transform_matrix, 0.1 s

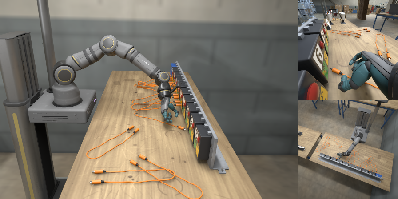R 603 -178 895, 59 -29 -75, -60 -78 -17, 23, tips 14 15 91, 14 64 92, 5 36 62. Base. Camera 444 -1153 1422, 3 92 -40, 100 -3 3
matrix: 0.539 -0.600 0.591 0.603 -0.555 -0.781 -0.286 -0.178 0.633 -0.174 -0.754 0.895; gripper: 0.023; thumb: 0.014 0.015 0.091; index: 0.014 0.064 0.092; middle: 0.005 0.036 0.062
base: 0.000 0.000 0.000

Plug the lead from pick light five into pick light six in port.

matrix: 0.569 -0.525 0.633 0.611 -0.489 -0.835 -0.253 -0.183 0.662 -0.166 -0.731 0.891; gripper: 0.019; thumb: 0.014 0.019 0.091; index: 0.014 0.060 0.092
